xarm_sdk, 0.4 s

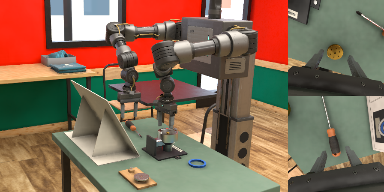R 446 -134 68, 0 0 -100, 100 -6 0, 56. L 325 32 47, 0 0 -100, 21 -98 0, 72. Base. Camera 1201 1531 642, -44 -86 -25, -90 44 2
right.set_servo_cartesian([446.4, -133.5, 68.0, 180.0, -0.2, 86.8])
right.set_gripper_position(429)
left.set_servo_cartesian([324.8, 31.6, 47.3, -180.0, -0.2, 11.9])
left.set_gripper_position(556)
base.move(0.0, 0.0, 0.0)

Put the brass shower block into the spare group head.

right.set_servo_cartesian([446.4, -133.6, 68.0, 180.0, -0.2, 86.8])
left.set_servo_cartesian([320.2, 33.0, 29.3, -180.0, -0.2, 11.9])
